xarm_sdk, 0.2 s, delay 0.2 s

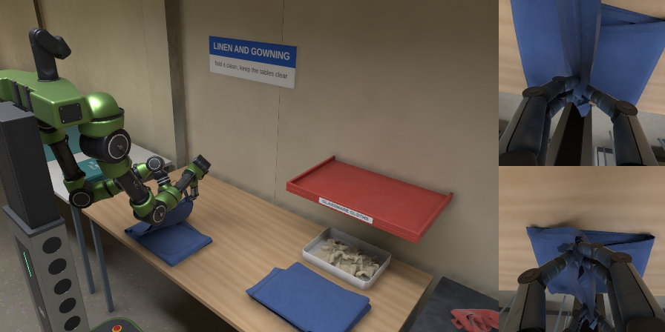R 566 -23 158, 0 10 -100, 2 -100 -10, 2, tips 0 -17 144, 12 2 144, -12 1 146. L 417 -30 157, 0 10 -100, 1 -100 -10, 1, tips 0 7 143, 12 -11 144, -12 -10 146. Base. Camera -447 -1315 1107, 68 60 -43, 67 -74 1
right.set_servo_cartesian([565.8, -22.9, 158.1, -174.5, 0.0, 0.9])
right.set_gripper_position(13)
right.move_thumb(0.0, -17.4, 143.9)
right.move_index(11.5, 2.2, 144.2)
right.move_middle(-11.5, 0.9, 145.9)
left.set_servo_cartesian([417.3, -30.4, 157.4, -174.4, 0.2, 0.4])
left.set_gripper_position(4)
left.move_thumb(0.0, 6.7, 142.7)
left.move_index(11.5, -11.5, 144.5)
left.move_middle(-11.5, -10.5, 146.2)
base.move(0.0, 0.0, 0.0)

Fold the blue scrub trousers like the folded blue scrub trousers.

right.set_servo_cartesian([565.9, -61.7, 134.4, -175.3, 0.1, 0.6])
right.set_gripper_position(0)
right.move_thumb(0.0, 7.2, 131.5)
right.move_index(11.5, -14.3, 135.0)
right.move_middle(-11.5, -19.5, 134.6)
left.set_servo_cartesian([416.7, -62.1, 132.4, -175.5, -0.1, 0.4])
left.set_gripper_position(0)
left.move_thumb(0.0, -15.1, 130.4)
left.move_index(11.5, 3.8, 137.6)
left.move_middle(-11.5, 11.3, 135.2)
